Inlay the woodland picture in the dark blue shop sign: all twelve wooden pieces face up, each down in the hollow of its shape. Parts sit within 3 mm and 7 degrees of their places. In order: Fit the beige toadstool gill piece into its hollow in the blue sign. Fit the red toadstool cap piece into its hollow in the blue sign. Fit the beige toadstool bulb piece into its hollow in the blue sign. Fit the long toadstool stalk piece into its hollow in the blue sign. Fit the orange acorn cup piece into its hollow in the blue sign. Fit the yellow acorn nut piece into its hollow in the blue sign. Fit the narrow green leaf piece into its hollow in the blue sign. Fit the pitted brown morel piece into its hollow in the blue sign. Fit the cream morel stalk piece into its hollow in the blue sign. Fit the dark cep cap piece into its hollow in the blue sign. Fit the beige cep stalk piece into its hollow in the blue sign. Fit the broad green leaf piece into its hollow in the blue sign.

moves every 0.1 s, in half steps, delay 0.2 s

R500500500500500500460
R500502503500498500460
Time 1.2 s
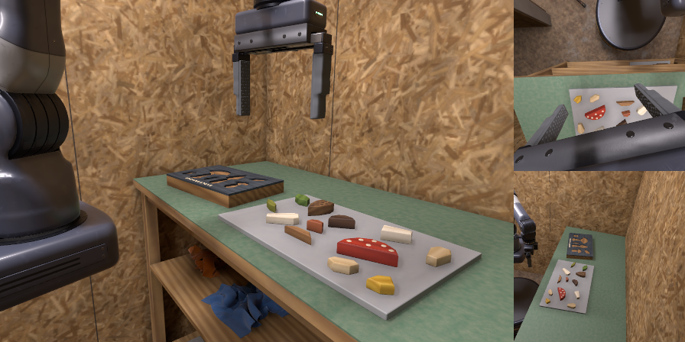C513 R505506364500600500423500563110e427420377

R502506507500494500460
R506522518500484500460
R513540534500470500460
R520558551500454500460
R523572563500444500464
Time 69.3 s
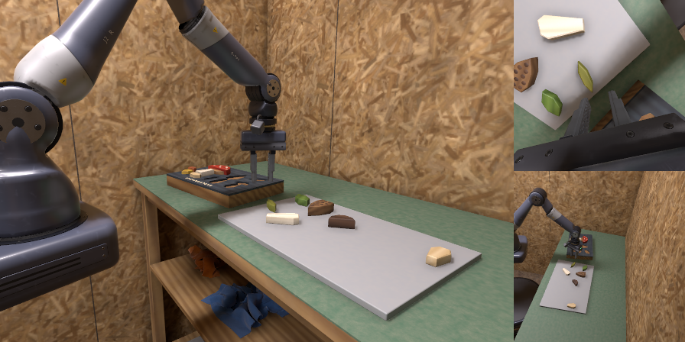C513 R505554455499600501402499481031e454441416

R506516492
hold
R498500499500500500500
hold
hold
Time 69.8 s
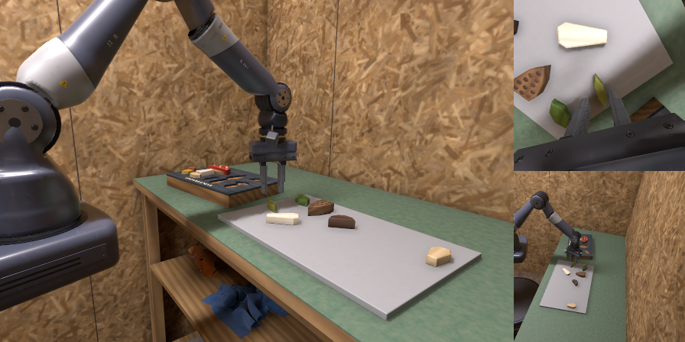C513 R508558452500600501403500477031e457443416

hold
hold
R497500500
hold
R497500500
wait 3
R500508497
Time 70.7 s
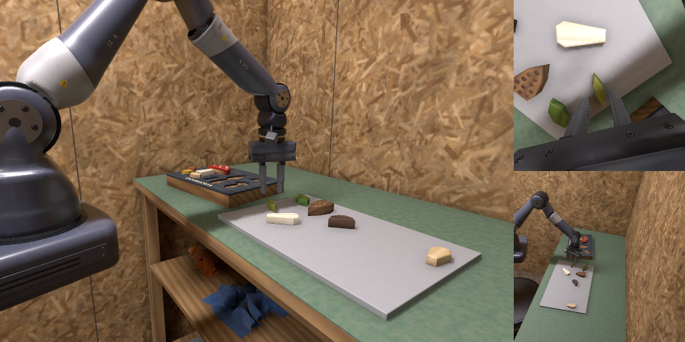C513 R507558452500600501403500477031e457443416

R500518497
R500528500
R500534500
R498530499
R500518497
hold
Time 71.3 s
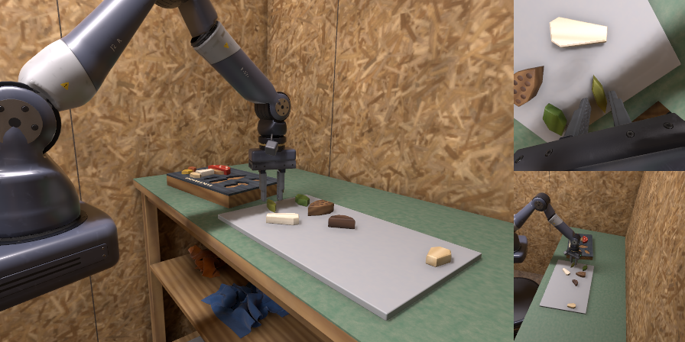C513 R507565452500600501403500477031e460447418

R498500499
R498498499500500500477
hold
hold
hold
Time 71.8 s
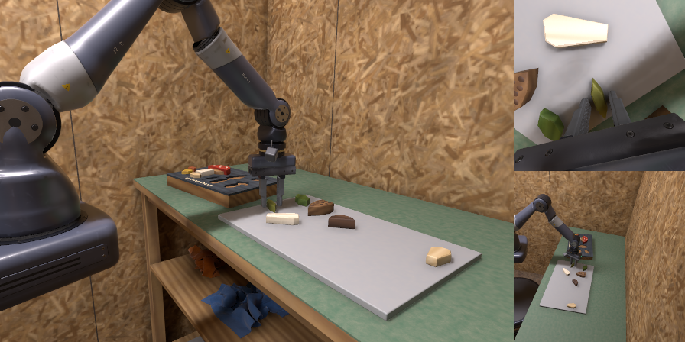C513 R507567452500600501403500477023e461447418

hold
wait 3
R500488500
R499474502
R495450503500502500500
R488430511500508500500
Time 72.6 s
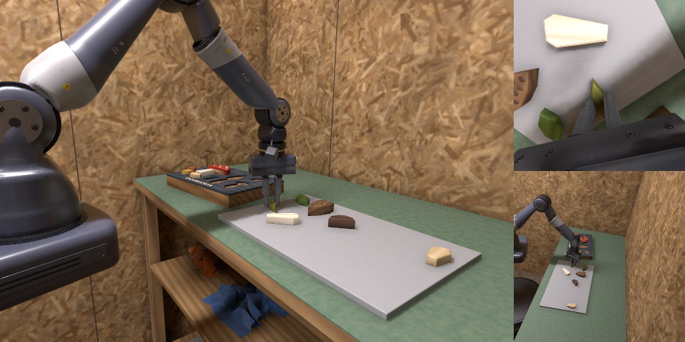C513 R508565452500600501403500477016e459446418

R468430533500522500500
R443448559500538500500
R420472587500554500500
R405490606500566500500
R396498613502572501500
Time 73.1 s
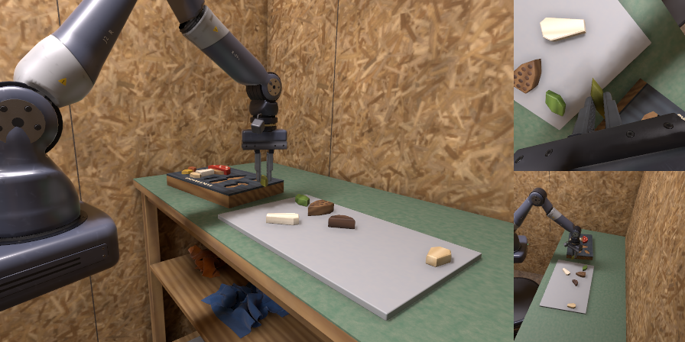C513 R498550462500600500400500499016e448439420

R394502615502574501500
R398506610502572501500
R409510601502564501500
R431510578503550500500
R456512547502532501500
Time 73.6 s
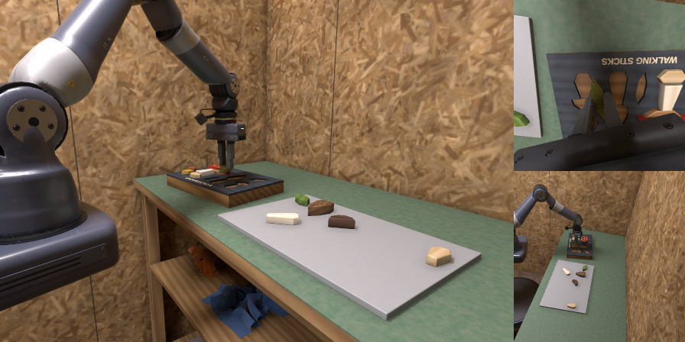C513 R470551493500600499421501561016e436443436

R479510522502516501500
R495506506
R500500500
hold
R500498497500502500500
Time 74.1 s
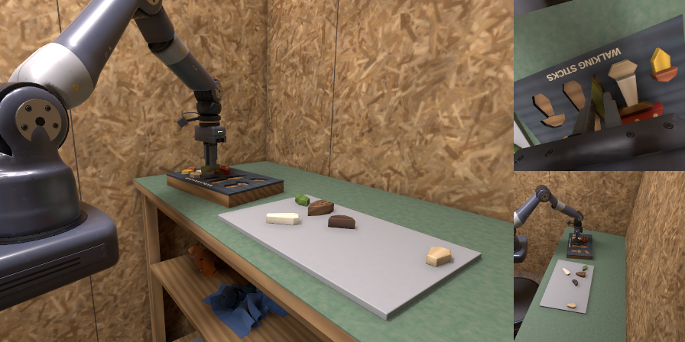C513 R462553503500600500435500576016e433446440

hold
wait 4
R501498496
hold
hold
hold
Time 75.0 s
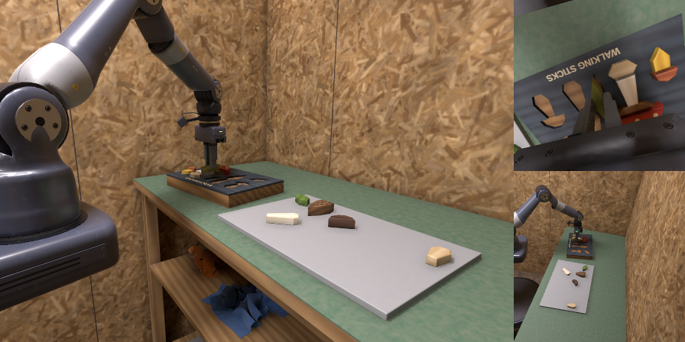C513 R462553502500600500436500576016e433446440

R501504498
R500510500501498498500
R500520500
R500526497
R500522497
R500516497
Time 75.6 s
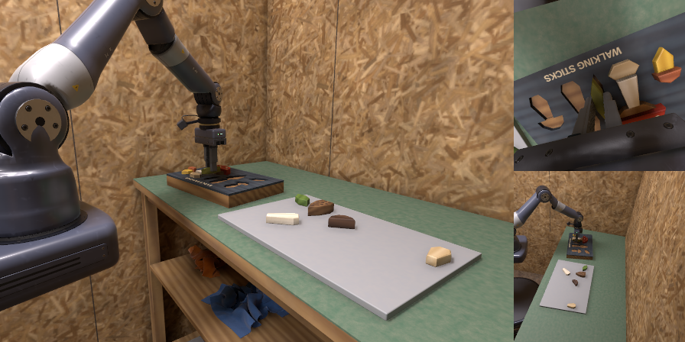C513 R462557503501600500435500576016e434448442

R500512497
R500508497
R500504497
hold
hold
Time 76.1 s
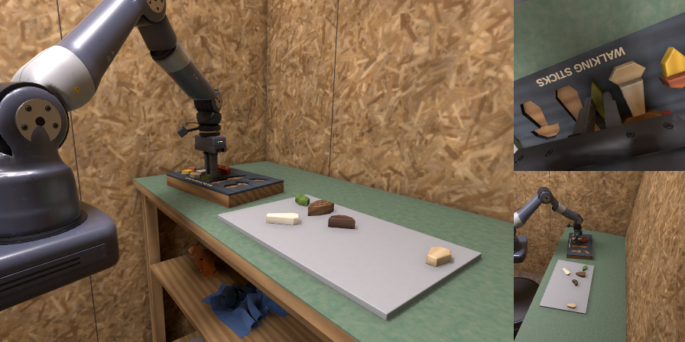C513 R462561503500600500435500576016e435449443

R500500497500500500510
R500500497500500500508
hold
hold
hold
hold
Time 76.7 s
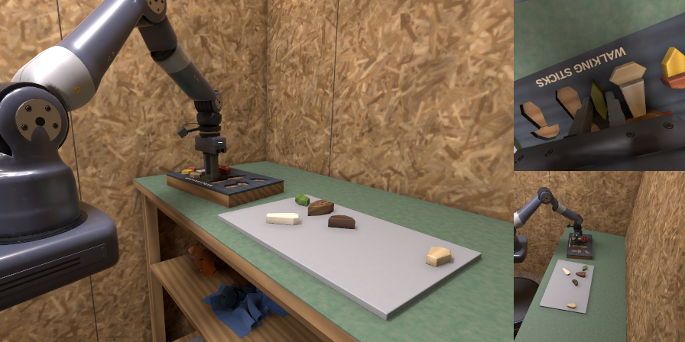C513 R462561502500600500435500576024e435449443

R500492497
R500482497
R505464494
R515452489500500500537
R536456472
R561468454
R589480433
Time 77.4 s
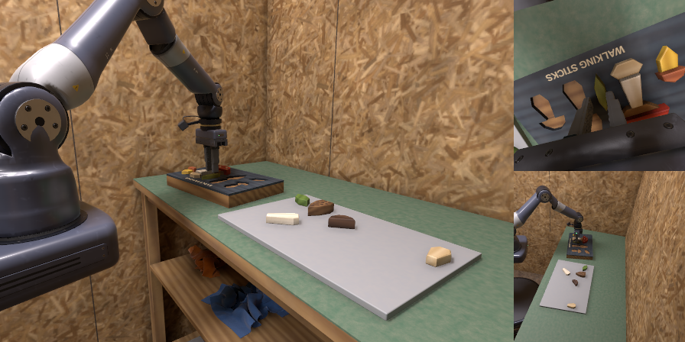C513 R464553501501600500435500576032e435445438

R606492419
R615498411
R617500412500500500500
R617500412
R617498412
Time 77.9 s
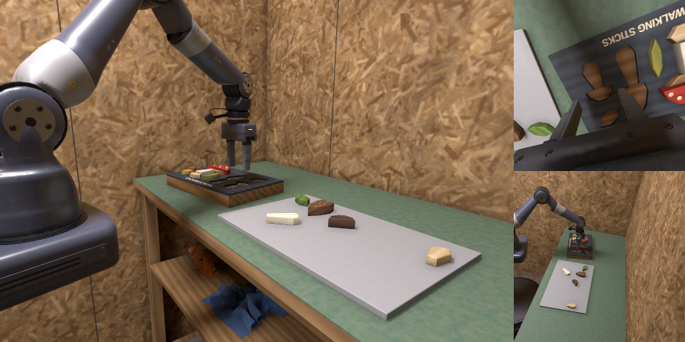C513 R491550481500600500435500576061e448444427

R618500411
R614504413
R609512416
R599522424
R576528443
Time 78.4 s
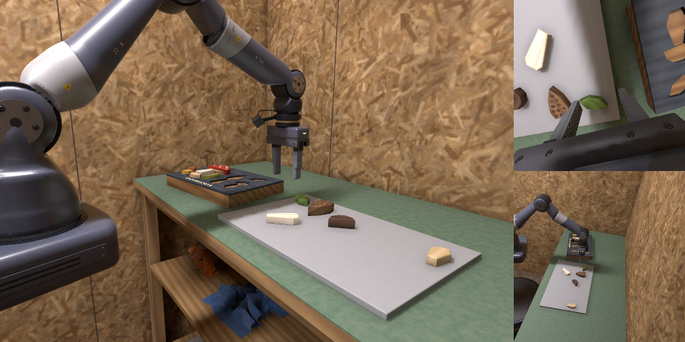C513 R524551458500600501435499576061e465450417

R548528464
R522524482
R505516494
R500506497
R498500499
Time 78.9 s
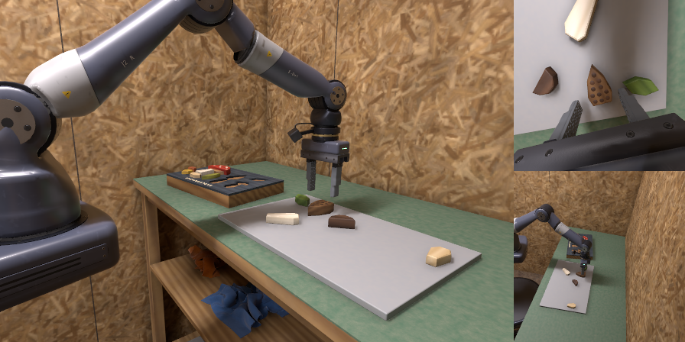C513 R539558447500600500435500576061e473458413

hold
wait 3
R497498500
hold
R497498500
hold
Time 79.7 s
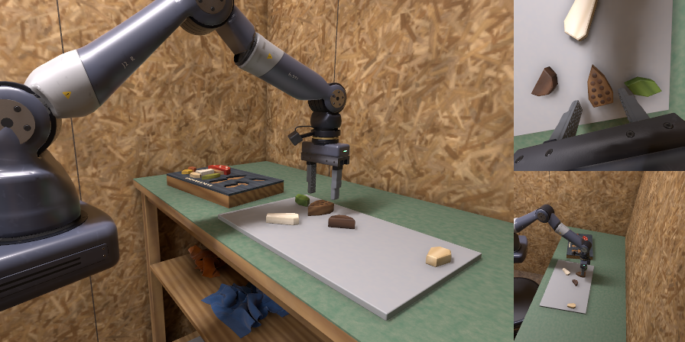C513 R539558447500600500435500576061e473458414

hold
R498508499
R500518497
R500528497
R498532499
R498526499
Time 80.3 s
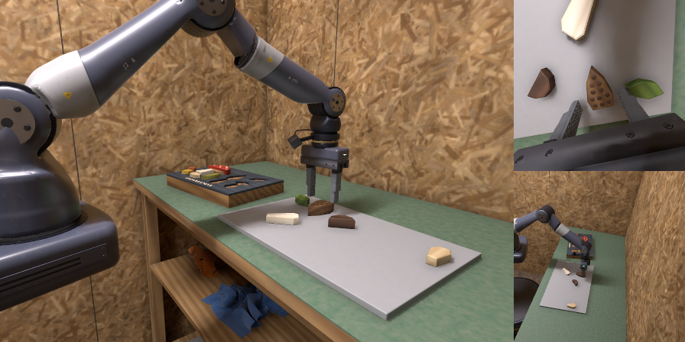C513 R539562447500600500435500576061e474460414

R498516499
hold
hold
R498498499500500500475
hold
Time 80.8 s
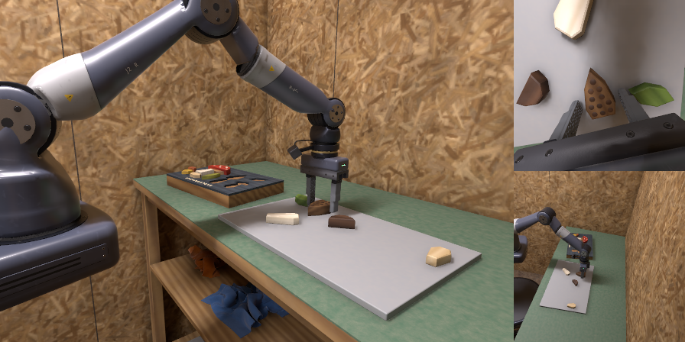C513 R539567447500600500435500576061e476462415

hold
hold
hold
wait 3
R498490499
R498480499
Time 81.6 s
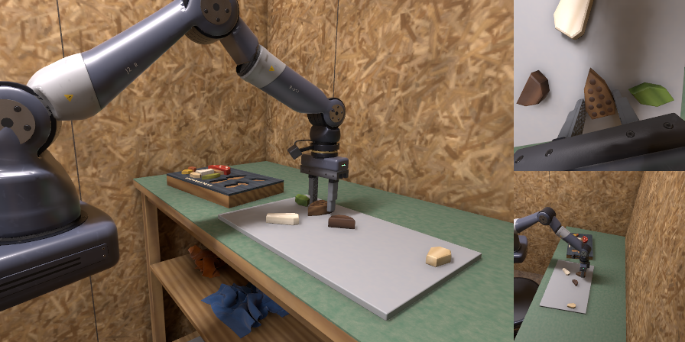C513 R539567447500600500435500576044e476462415

R497460500500498500500
R493444505500492500500
R483442517500474500500
R471454528500456500500
R458468541500438500500
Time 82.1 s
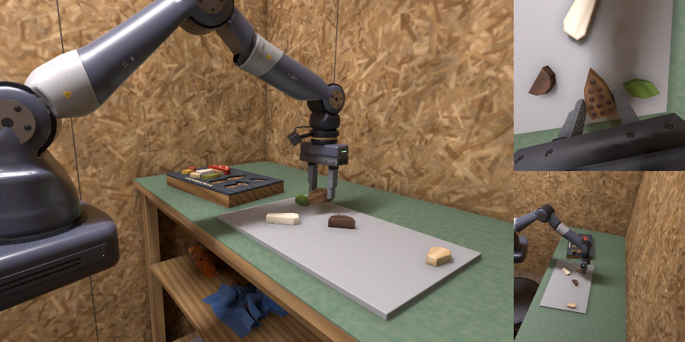C513 R537556448500600500428500570044e472457414

R450480547500424500500
R447484552500416500500
R447486552500416500500
R445490553500416500500
R448494553500416500500
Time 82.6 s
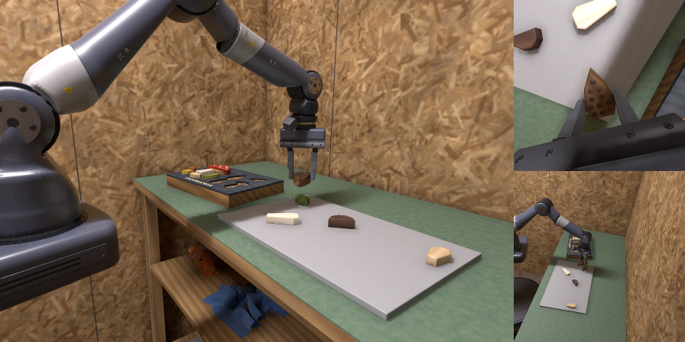C513 R524550462500600500400500506044e464451419

R448496553500416500500
R445498553500414500500
R447498552500416500500
R448498550502416501500
R448498550502416501500
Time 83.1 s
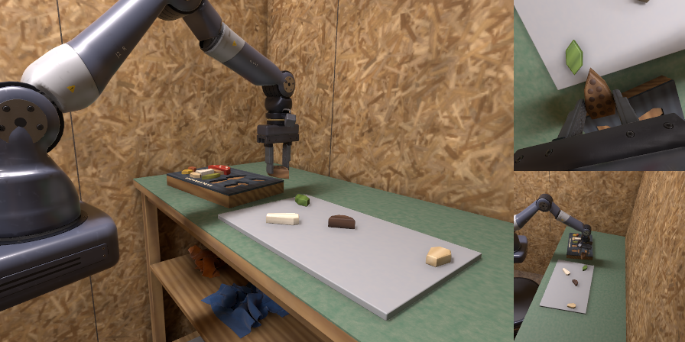C513 R510550477500600500427500431044e456449427

R445498553500416500500
R445498553500416500500
R447498552500414500500
R447498552502414501500
R447500552502416501500
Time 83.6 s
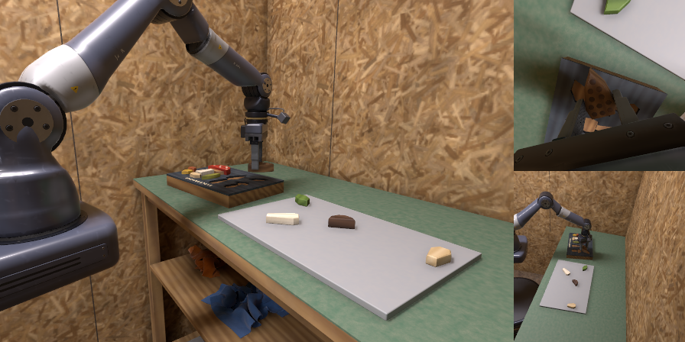C513 R495550491500600500499500400044e449450434

R449504549500420500500
R456508544500428500500
R465510533502444501500
R477510522503464500500
R490508510501482498500
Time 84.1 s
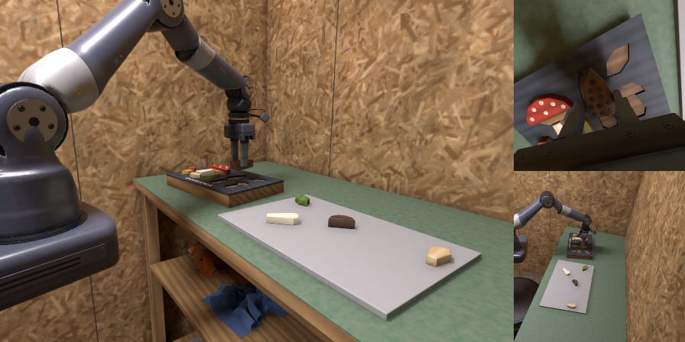C513 R482552504499600500564501423044e444453441

R497506500500494500500
hold
R500498497500500500500
hold
hold
hold
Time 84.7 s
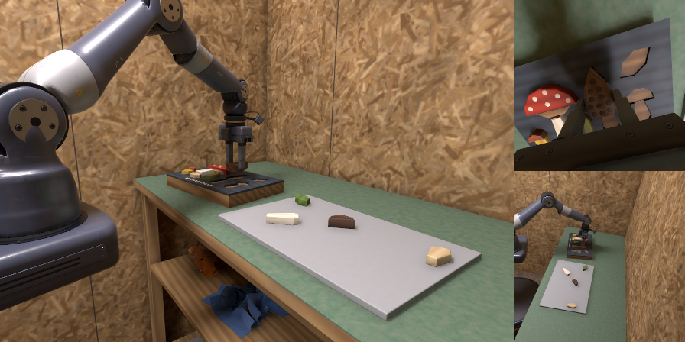C513 R481553506499600500571501429044e443454442

hold
hold
R501498496
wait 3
R498504499
R497510497
R497518497
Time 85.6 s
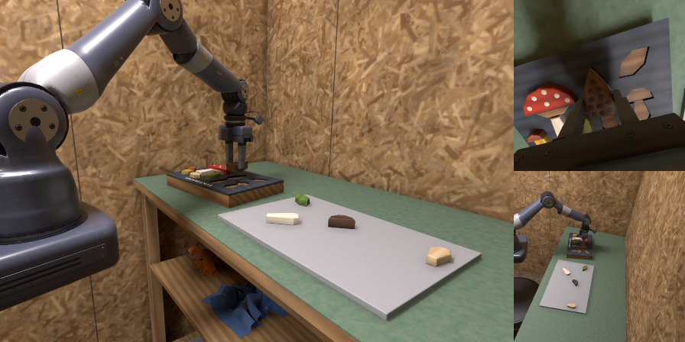C513 R481554505499600500570501429044e443454442

R498522499
R498522499
R500518497
R500512497
R500508497
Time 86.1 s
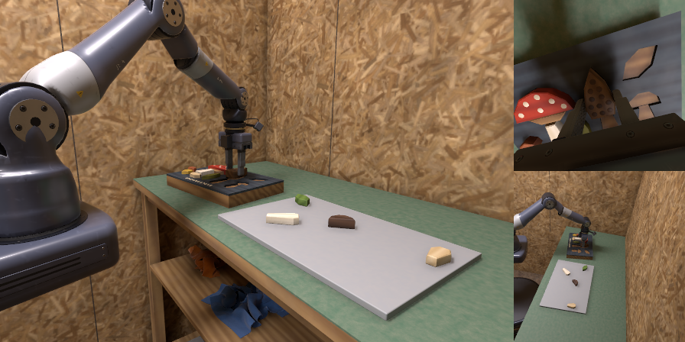C513 R480559505499600500570501429044e444456444

hold
hold
R500502497502500501510
R500502497502500501509
hold
hold
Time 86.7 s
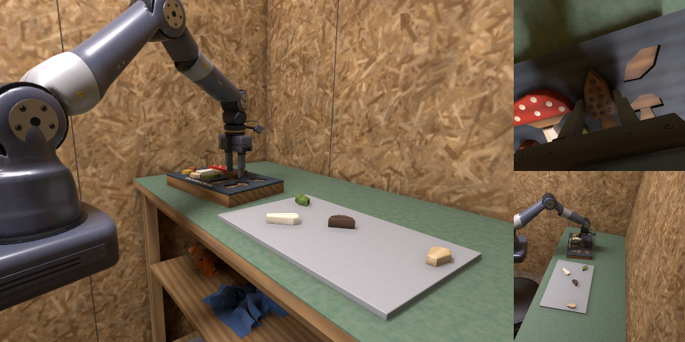C513 R481561505499600501570501429050e445457444

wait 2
R500490500
R501480498
R502464491500502500500
R505454481500506500494
R517456454500516500500
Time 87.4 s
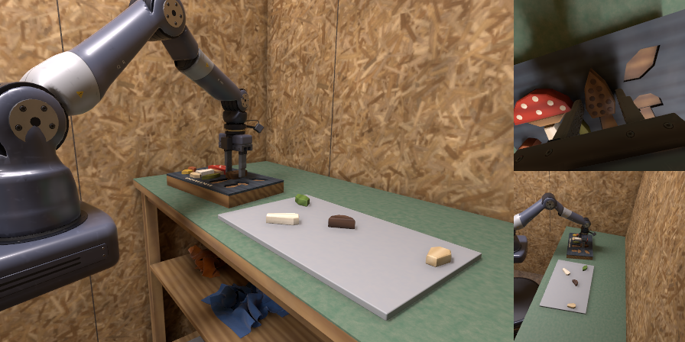C513 R481558505499600501570501429053e444455443

R531468425500526500500
R544482394500536500500
R552492372498542499500
R556498357498548499500
R555498356500548500500
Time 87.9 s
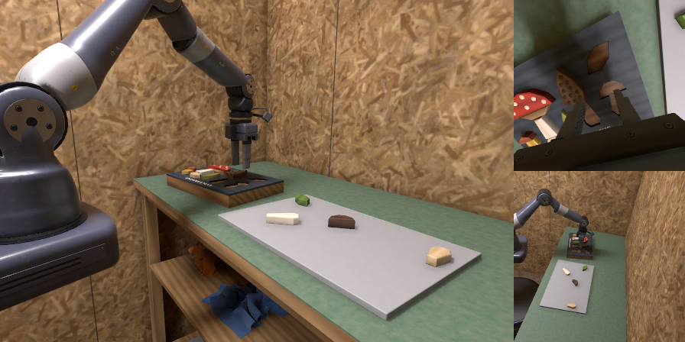C513 R489550486499600501552501414047e446443428

R556500354500548500500
R557502355498548499500
R554512366497546500500
R550522377500542500500
R538530404500532500500
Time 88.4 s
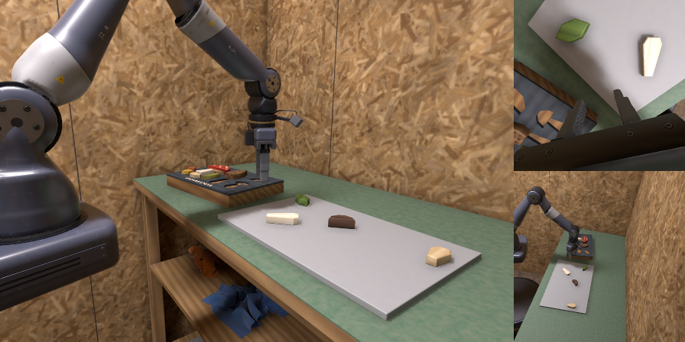C513 R504550447500600501508501400047e453437409

R524530437498520499500
R513524469498510499500
R503516490498504499500
hold
R498502499
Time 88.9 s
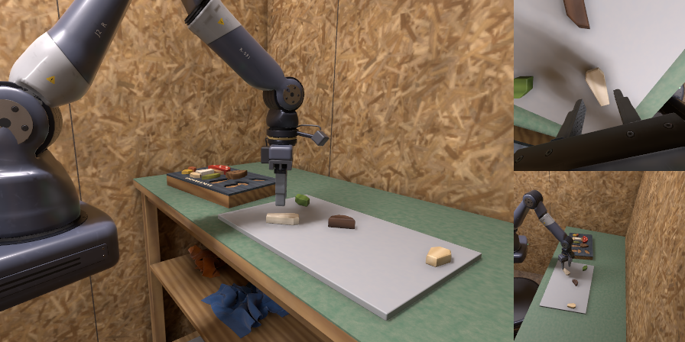C513 R512558428500600501486501401047e459439404

hold
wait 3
R499498502
R499500502
hold
hold
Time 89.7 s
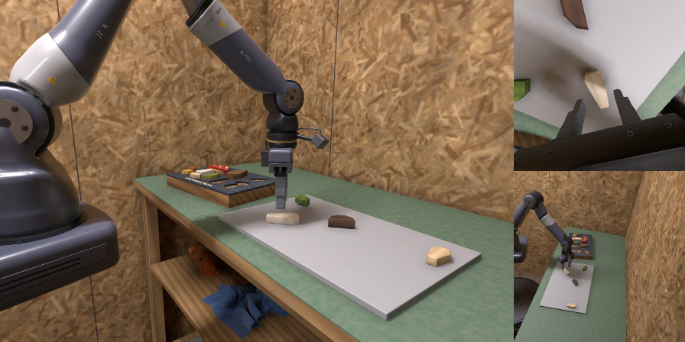C513 R512558429500600501486501401047e459439404

hold
R497508500
R497518503499502502500
R497528503
R499534502
R498528499
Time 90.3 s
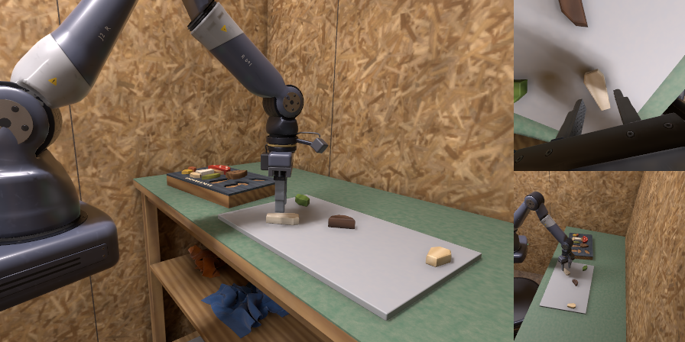C513 R512562429499600500485500401047e461441405

R498518499
R498508499
hold
hold
R498498499501500498473
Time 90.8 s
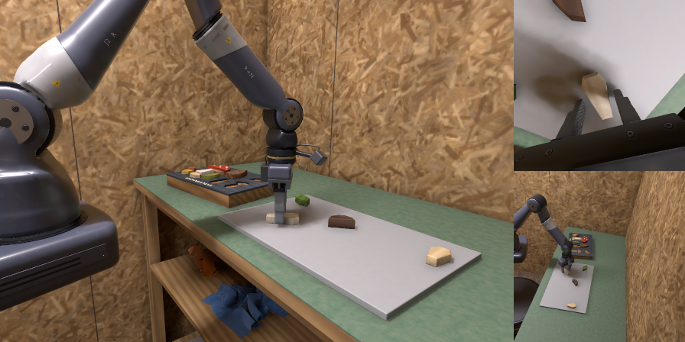C513 R512567429500600500485500401047e463444407

hold
hold
R501500498
hold
hold
hold
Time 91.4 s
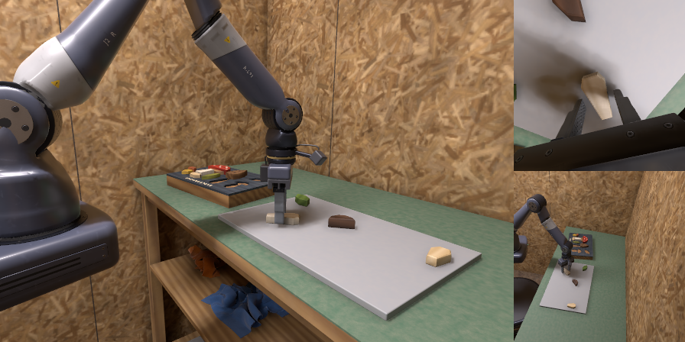C513 R512567429500600501485501401047e463444406

hold
hold
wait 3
R498490499
R497478500
R497456503500502500500
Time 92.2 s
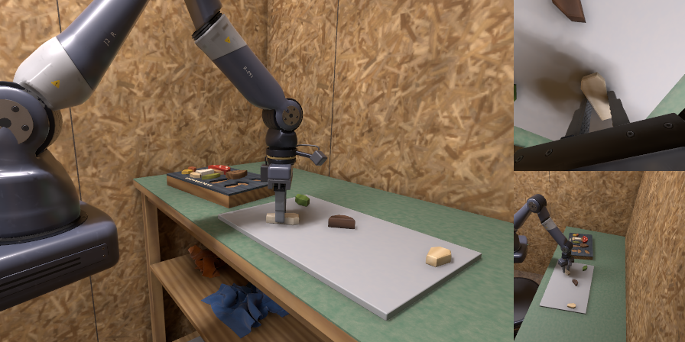C513 R512567429500600501485501401029e463443406

R494442508499508502500
R482442524500526500500
R470452545500544500500
R459466565500564500500
R451478579502578501500
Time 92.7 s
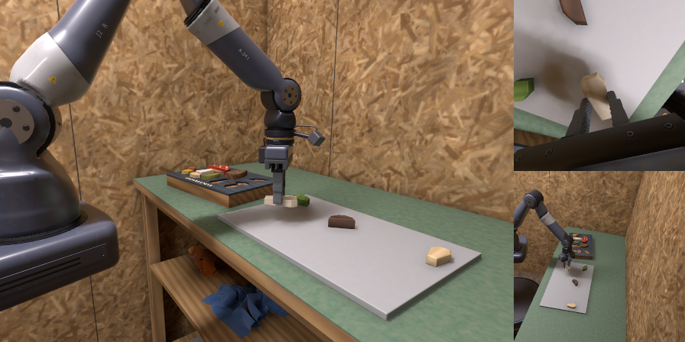C513 R509554433500600500471500404029e454437406

R445486585502582501500
R446492587502586501500
R447498586500586500500
R445500585500586500500
R444498586502586501500
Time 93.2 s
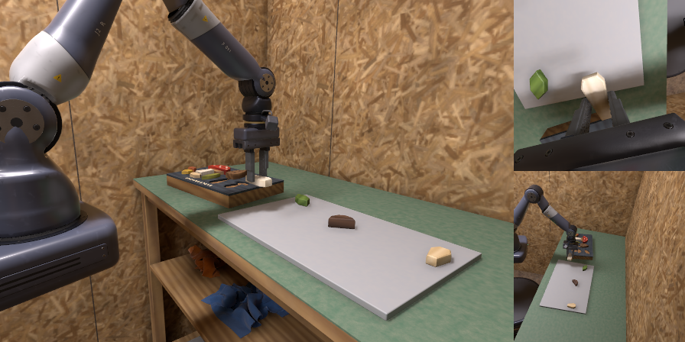C513 R495550455500600500414500449029e447436416

R444498586502588501500
R445500585500586500500
R447500583500584500500
R449504580503582500500
R453510573503576500500
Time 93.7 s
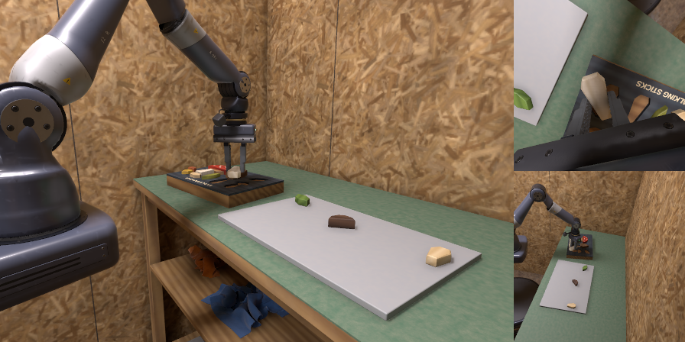C513 R480550479500600499404500528029e440440428

R464512556502558501500
R478510536502536501500
R489508517500520500500
R496504502500508500500
R500502497
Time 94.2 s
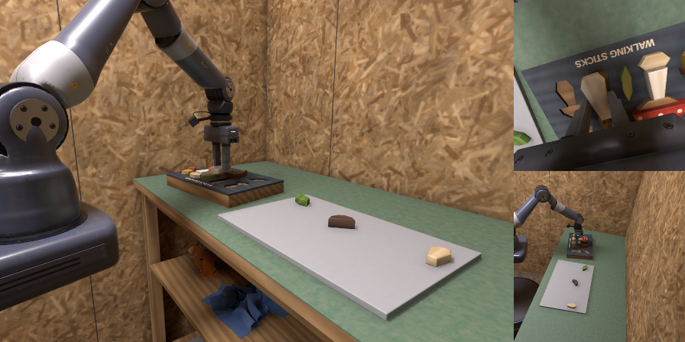C513 R470553495499600500432500573029e437445436

hold
hold
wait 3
R501496496
hold
R500498497
